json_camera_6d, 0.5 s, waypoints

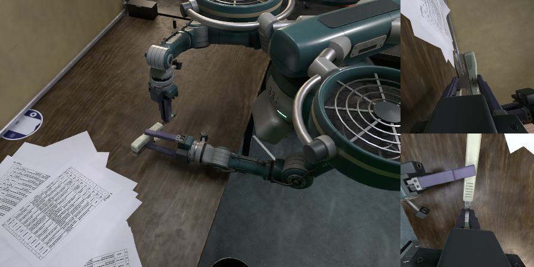R -109 -53 1039, 0 66 75, -83 -43 37, 9. L -157 18 997, -96 -24 17, 7 -74 -67, 46. Camera 834, 0 -66 -75
{"right": {"position": [-0.109, -0.053, 1.039], "rotation": [-0.564, 0.622, -0.543, -0.825, -0.425, 0.371], "gripper": 0.009}, "left": {"position": [-0.157, 0.018, 0.997], "rotation": [-0.287, 0.631, -0.721, 0.071, -0.736, -0.673], "gripper": 0.046}}

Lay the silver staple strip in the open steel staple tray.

{"right": {"position": [-0.109, -0.052, 1.039], "rotation": [-0.564, 0.622, -0.543, -0.825, -0.425, 0.371], "gripper": 0.024}, "left": {"position": [-0.157, 0.018, 0.996], "rotation": [-0.287, 0.633, -0.719, 0.072, -0.735, -0.675], "gripper": 0.037}}
